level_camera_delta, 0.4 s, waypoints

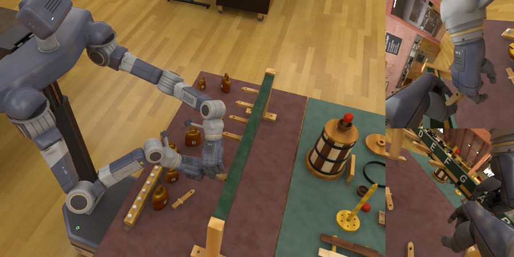R 18 1068 705, 18 98 0, 98 -18 4, 17, tips 15 24 125, 15 70 126, 6 42 72, -9 39 65, -21 39 60. L 83 998 670, 31 94 -13, 36 1 93, 8, tips 16 -31 124, 15 -63 126, 7 -44 65, -10 -42 59, -22 -41 53. Base. Camera 1256, 0 75 66, 100 0 0

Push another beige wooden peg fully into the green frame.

R523500483501501503501t501500500i500500500m500503503r499502502l500500500 L499471501500500500511t499507500i500492499m499501505r500501505l501501504 B500501500
